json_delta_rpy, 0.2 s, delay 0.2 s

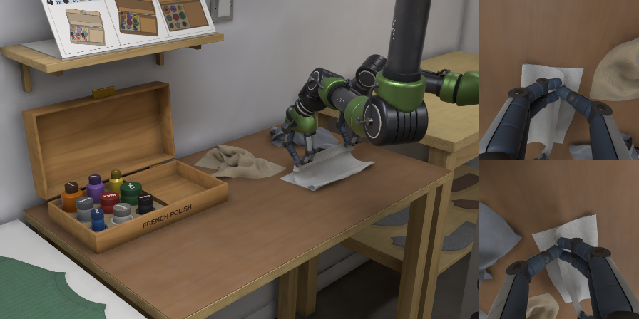R 486 -133 881, -1 0 -100, -99 13 1, 0, tips 0 -4 142, 12 6 144, -12 6 144. L 475 82 881, -1 0 -100, 99 14 -1, 0, tips 0 5 142, 12 -5 144, -12 -6 144. Base. Camera -589 1193 1527, 70 -60 -39, -64 -77 1

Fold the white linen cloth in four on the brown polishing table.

{"right": {"position": {"x": 0.3, "y": -0.1, "z": 0.0}}}
